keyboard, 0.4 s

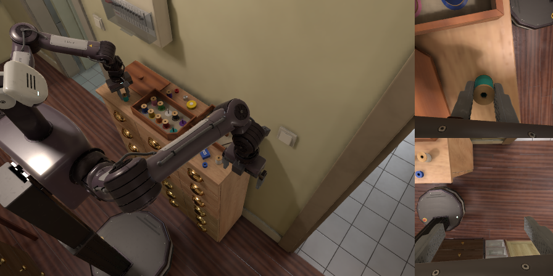R 90 808 410, 0 100 0, 81 0 -59, 110. L -435 1042 972, 0 100 0, -83 0 -56, 25. Base. Camera 1087, -2 83 56, 100 2 0

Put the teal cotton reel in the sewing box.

L> d44 r55 s34 e6 x2
